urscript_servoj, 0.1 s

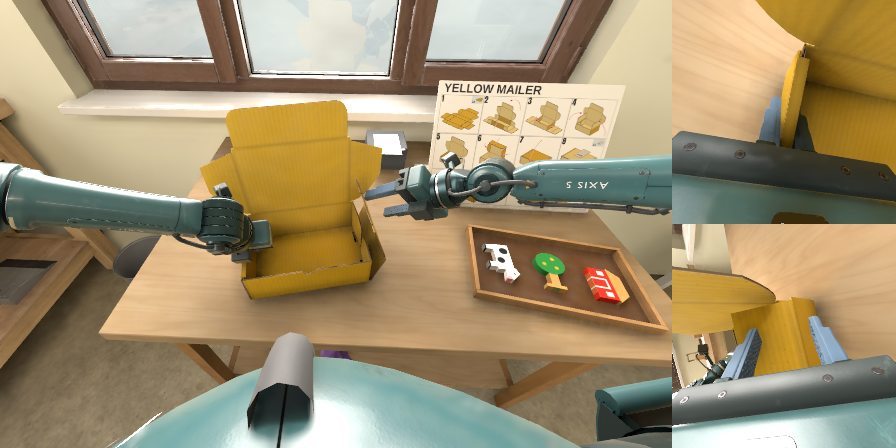R joints 96 61 -118 109 -77 14 -133, 516 -162 877, 48 65 -58, -1 -66 -75, 58. L joints 96 29 -123 105 -127 57 -84, 513 118 786, 49 0 -87, 2 -100 1, 9. Torso joints 328. Base. Head -8 46. Camera 109 -11 1257, 69 -10 -72, -14 -99 0
servoj([1.6819, 1.0639, -2.0576, 1.9028, -1.3412, 0.2487, -2.3136]) # right
rq_move(120) # right
servoj([1.6751, 0.4989, -2.1500, 1.8379, -2.2239, 0.9967, -1.4684]) # left
rq_move(234) # left
set_torso([0.328])
set_base([0.000, 0.000, 0.0000])
set_head([-0.1396, 0.8046])

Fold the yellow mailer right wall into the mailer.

servoj([1.6714, 0.9674, -2.0570, 1.9178, -1.7971, 0.2817, -1.8721]) # right
rq_move(101) # right
servoj([1.6660, 0.4948, -2.1556, 1.8366, -2.2502, 0.9962, -1.4564]) # left
rq_move(255) # left
set_torso([0.330])
